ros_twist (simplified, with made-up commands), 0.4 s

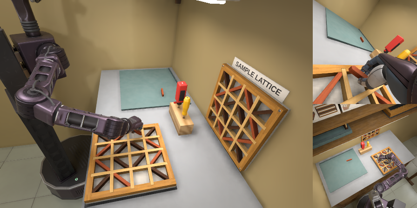R 193 -571 58, 23 10 -97, 95 17 24, 8, tips 12 28 104, 20 48 106, 6 49 105, -8 35 48, -18 35 44. Base. Camera -123 -988 614, 59 53 -61, 70 -71 5

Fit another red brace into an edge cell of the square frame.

twist: {linear: {x: 0.002, y: 0.001, z: -0.021}, angular: {x: 0.09, y: -0.06, z: -0.10}}
gripper: {position: 0.000}
thumb: {thumb_x: 0.000, thumb_y: 0.000, thumb_z: 0.000}
index: {index_x: 0.000, index_y: 0.000, index_z: 0.000}
middle: {middle_x: 0.000, middle_y: 0.000, middle_z: 0.000}
ring: {ring_x: 0.000, ring_y: 0.000, ring_z: 0.000}
little: {little_x: 0.000, little_y: 0.000, little_z: 0.000}
cmd_vel: {linear: {x: 0.000, y: 0.000}, angular: {z: 0.000}}
